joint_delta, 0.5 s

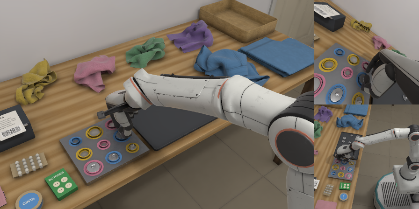R joints 5 12 103 -26 34 18, 691 -68 808, 0 1 -100, 94 -34 0, 0, tips 23 51 151, 25 84 157, 9 60 102, -14 58 91, -30 56 82. Torso joints 284. Camera 138 383 1529, 50 -57 -65, -74 -67 2

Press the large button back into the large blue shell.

R498515523483463540503t502497507i500500500m500501503r500499502l500500502 T498
